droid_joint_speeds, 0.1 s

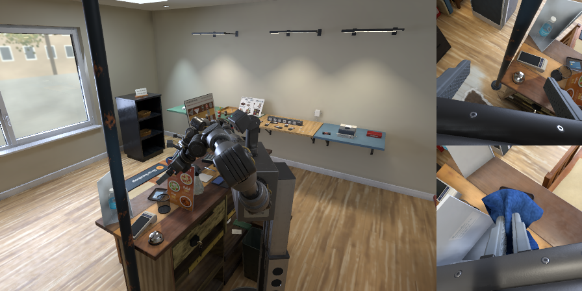R joints 111 81 -89 129 -72 -6 -55, 489 -426 272, 61 16 -77, 25 -97 -1, 10. L joints 157 41 -102 134 -68 14 -6, 443 197 489, 69 -21 -70, -28 -96 0, 110. Torso joints 909. Base. Camera 278 1133 1001, -5 -92 -38, -100 6 0

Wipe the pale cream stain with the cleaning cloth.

[0.17, -0.19, 0.14, -0.21, -0.28, 0.13, 0.14, 0.94, 0.00, 0.01, 0.00, 0.00, 0.00, 0.00, -0.01, 0.00, 0.000, 0.000, 0.000, 0.00]
